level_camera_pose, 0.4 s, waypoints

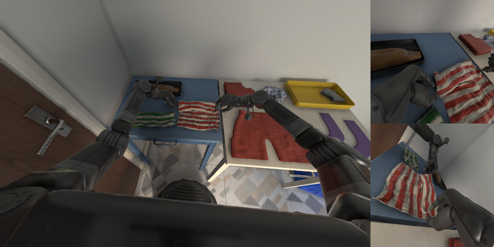R 199 567 465, -24 95 22, -87 -31 39, 7, tips 15 31 124, 15 63 125, 7 44 74, -10 41 66, -22 40 59. L -58 573 504, 63 67 -39, -24 -31 -92, 8, tips 15 -31 124, 15 -63 125, 7 -44 75, -10 -40 66, -21 -39 60. Base. Head 5 55. Camera 1373, 0 84 54, 100 0 0
R550642366476595522413469539007t500500500i500500500m500500500r500500500l500500500 L485643376563567461476469408008t500500500i500500500m500500500r500500500l500500500 B500500500 E500500

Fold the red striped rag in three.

R552637365476595522413469539009t500499500i500502500l501499500 L482638376563567461476469408010t500501500i499498500m500500499
